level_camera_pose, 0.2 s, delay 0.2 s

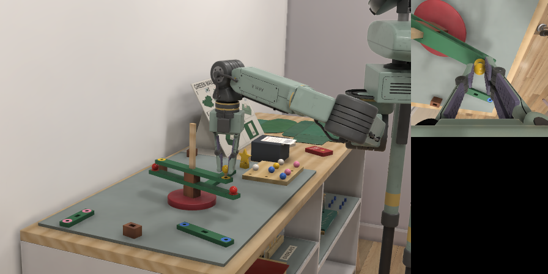R 62 441 1503, 0 100 0, 97 0 -24, 19. Base. Camera 585, 0 24 97, 100 -2 0
R515610626500600500597500476019 B500500500

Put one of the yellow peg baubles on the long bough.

R515613626500600500597500476011
